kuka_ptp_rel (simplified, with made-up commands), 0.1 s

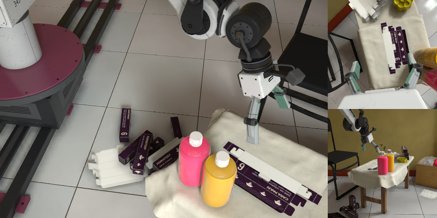R joints 24 70 133 -4 65 11, 869 -391 440, 35 -23 -91, -55 -83 0, 126. Torso joints 17. Camera 699 -933 1028, -11 68 -72, 99 15 -1

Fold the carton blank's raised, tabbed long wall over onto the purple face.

END
